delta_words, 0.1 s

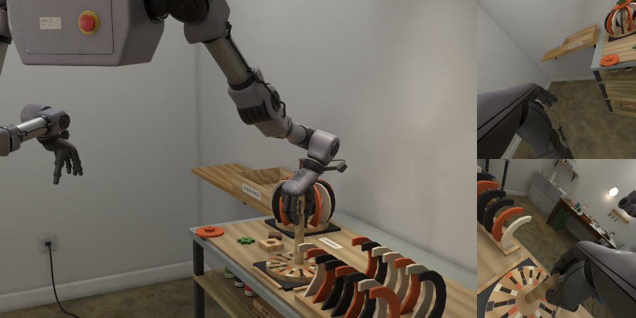R 170 523 1606, 0 100 0, -80 0 -59, 22, tips 15 27 124, 22 65 126, 5 63 126, -11 40 66, -27 38 59. L -526 438 1773, 0 100 0, -29 0 -96, 96, tips 15 12 123, 26 -105 124, 5 -106 125, -16 -106 122, -40 -102 103. Base. Camera 697, 0 21 98, 100 0 0

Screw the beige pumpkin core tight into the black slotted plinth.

R right 1 away 1 tipaway 0 close 16t500506499i500495499m500498499r500500499l500500499 L right 0 B500500500
